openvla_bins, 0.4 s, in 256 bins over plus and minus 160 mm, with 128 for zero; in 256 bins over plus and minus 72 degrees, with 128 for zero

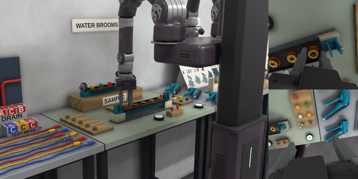R 308 -195 1818, 0 97 23, 73 -15 67, 94. L -42 69 1556, 0 97 24, -97 5 -24, 33. Base. Camera 1298, 0 -97 -23

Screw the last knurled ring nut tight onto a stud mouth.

128 128 128 128 128 128 255 128 128 128 128 127 128 44 128 128 128
